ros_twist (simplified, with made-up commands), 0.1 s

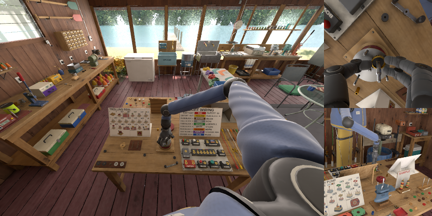R 648 -272 81, 0 0 -100, -39 92 0, 27, tips 0 -26 158, 15 24 160, -15 24 160. Base. Camera 137 -39 937, 72 -28 -63, -37 -93 0

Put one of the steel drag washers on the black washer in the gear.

twist: {linear: {x: -0.001, y: 0.003, z: 0.062}, angular: {x: 0.00, y: 0.00, z: 0.00}}
gripper: {position: 0.028}
thumb: {thumb_x: 0.000, thumb_y: 0.000, thumb_z: 0.000}
index: {index_x: 0.000, index_y: 0.000, index_z: 0.000}
middle: {middle_x: 0.000, middle_y: 0.000, middle_z: 0.000}
cmd_vel: {linear: {x: 0.000, y: 0.000}, angular: {z: 0.00}}
